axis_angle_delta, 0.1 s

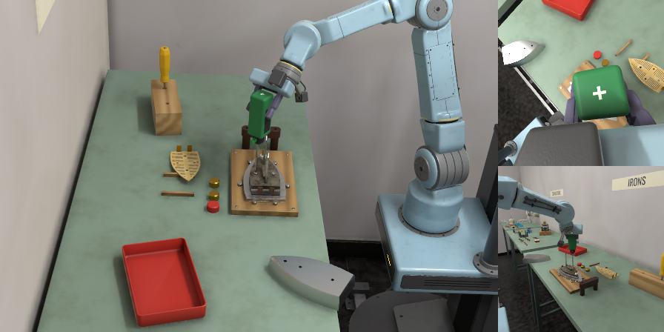R 529 99 227, 41 58 -70, 82 -57 0, 41. Base. Camera 661 1702 1165, -5 -83 -56, -100 2 6

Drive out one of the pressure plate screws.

position: 0.0 0.1 -0.5; rotation: 0.81 0.57 0.07 0.4; gripper: 3.2
base: 0.0 0.0 0.0
